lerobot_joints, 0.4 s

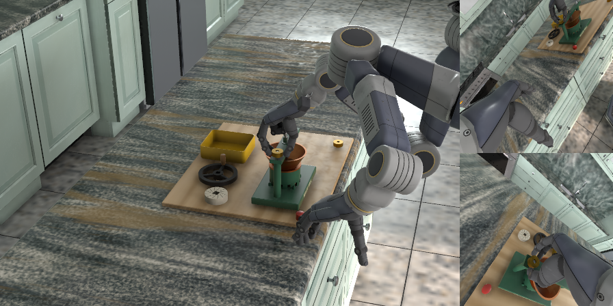R joints -20 25 9 106 -18 -97 17, 508 -149 1042, 0 1 -100, 97 -24 -1, 27, tips 17 27 124, 23 69 125, 5 69 125, -10 40 61, -21 39 55. L joints -21 100 102 122 -66 -101 -135, 369 290 1084, 0 0 -100, -82 57 0, 96, tips 15 12 123, 21 -105 124, 4 -106 125, -13 -107 122, -28 -104 102. Torso joints 696. Base. Camera 384 1392 1865, 14 -87 -47, -99 -14 -3
{"right_j1.pos": -20.2, "right_j2.pos": 25.5, "right_j3.pos": 8.9, "right_j4.pos": 106.4, "right_j5.pos": -18.4, "right_j6.pos": -96.6, "right_j7.pos": 17.3, "right_grip.pos": 28, "right_thumb_x.pos": 16.7, "right_thumb_y.pos": 26.6, "right_thumb_z.pos": 123.8, "right_index_x.pos": 23.4, "right_index_y.pos": 68.8, "right_index_z.pos": 125.2, "right_middle_x.pos": 5.1, "right_middle_y.pos": 69.1, "right_middle_z.pos": 124.9, "right_ring_x.pos": -9.9, "right_ring_y.pos": 39.6, "right_ring_z.pos": 60.6, "right_little_x.pos": -21.5, "right_little_y.pos": 39.5, "right_little_z.pos": 55.1, "left_j1.pos": -21.4, "left_j2.pos": 100.0, "left_j3.pos": 101.9, "left_j4.pos": 121.8, "left_j5.pos": -66.3, "left_j6.pos": -100.9, "left_j7.pos": -135.2, "left_grip.pos": 100, "left_thumb_x.pos": 15.1, "left_thumb_y.pos": 12.3, "left_thumb_z.pos": 123.0, "left_index_x.pos": 21.1, "left_index_y.pos": -105.3, "left_index_z.pos": 124.3, "left_middle_x.pos": 4.0, "left_middle_y.pos": -106.4, "left_middle_z.pos": 125.0, "left_ring_x.pos": -12.5, "left_ring_y.pos": -106.9, "left_ring_z.pos": 121.6, "left_little_x.pos": -28.1, "left_little_y.pos": -104.4, "left_little_z.pos": 102.2, "t1.pos": 695.7, "forward.pos": 0.0, "left.pos": 0.0, "turn_left.pos": 0.0}

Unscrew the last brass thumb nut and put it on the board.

{"right_j1.pos": -31.1, "right_j2.pos": 36.3, "right_j3.pos": 11.1, "right_j4.pos": 89.4, "right_j5.pos": -47.2, "right_j6.pos": -111.8, "right_j7.pos": 60.6, "right_grip.pos": 24, "right_thumb_x.pos": 14.5, "right_thumb_y.pos": 28.5, "right_thumb_z.pos": 123.8, "right_index_x.pos": 23.4, "right_index_y.pos": 69.9, "right_index_z.pos": 125.2, "right_middle_x.pos": 6.1, "right_middle_y.pos": 65.1, "right_middle_z.pos": 124.9, "right_ring_x.pos": -9.9, "right_ring_y.pos": 40.6, "right_ring_z.pos": 65.6, "right_little_x.pos": -21.5, "right_little_y.pos": 39.5, "right_little_z.pos": 60.1, "left_j1.pos": -21.3, "left_j2.pos": 99.9, "left_j3.pos": 102.1, "left_j4.pos": 121.9, "left_j5.pos": -66.1, "left_j6.pos": -100.9, "left_j7.pos": -135.4, "left_grip.pos": 100, "left_thumb_x.pos": 15.1, "left_thumb_y.pos": 12.0, "left_thumb_z.pos": 123.1, "left_index_x.pos": 21.1, "left_index_y.pos": -105.7, "left_index_z.pos": 124.2, "left_middle_x.pos": 4.0, "left_middle_y.pos": -106.4, "left_middle_z.pos": 125.0, "left_ring_x.pos": -12.5, "left_ring_y.pos": -106.9, "left_ring_z.pos": 121.6, "left_little_x.pos": -28.1, "left_little_y.pos": -104.4, "left_little_z.pos": 102.2, "t1.pos": 696.7, "forward.pos": 0.1, "left.pos": -0.1, "turn_left.pos": 0.0}
